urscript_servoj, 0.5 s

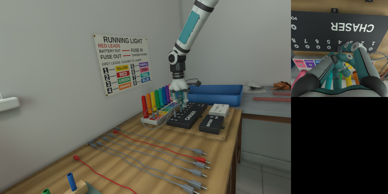R joints 19 43 96 0 41 -56, 596 -181 68, 0 0 -100, 80 61 0, 18, tips 0 29 99, 20 -6 146, 6 -9 116, -6 -10 116, -20 -6 146. Torso joints 659. Base. Camera 308 489 319, 59 -77 -24, -80 -58 -13
servoj([0.3272, 0.7484, 1.6725, 0.0002, 0.7209, -0.9781])
rq_move(226)
set_thumb([0.000, 0.029, 0.099])
set_index([0.020, -0.006, 0.146])
set_middle([0.006, -0.009, 0.116])
set_ring([-0.006, -0.010, 0.116])
set_little([-0.020, -0.006, 0.146])
set_torso([0.659])
set_base([0.000, 0.000, 0.0000])

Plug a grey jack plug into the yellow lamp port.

servoj([0.2872, 0.6420, 1.6917, -0.0410, 0.7853, -1.0223])
rq_move(224)
set_thumb([0.000, 0.028, 0.100])
set_index([0.020, -0.005, 0.146])
set_middle([-0.005, -0.011, 0.106])
set_ring([0.006, -0.011, 0.105])
